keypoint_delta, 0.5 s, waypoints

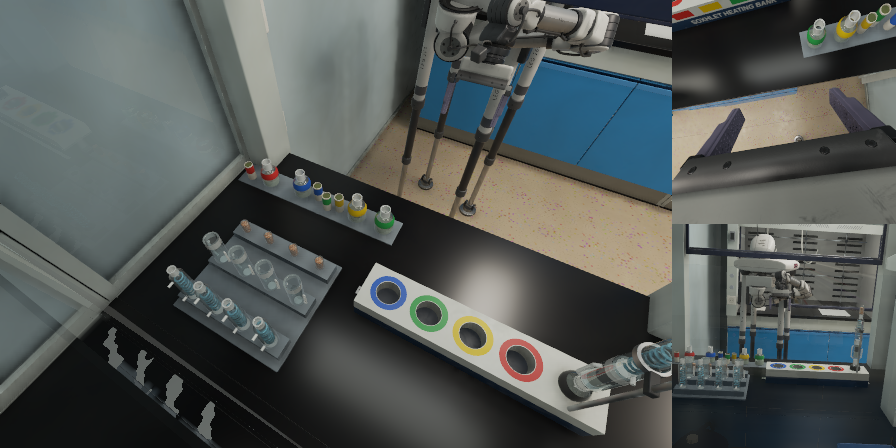R 303 539 693, -21 89 -40, -88 0 48, 110. Base. Camera 862, -4 82 57, 100 4 0

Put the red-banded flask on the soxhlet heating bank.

R432495445452405411452405413
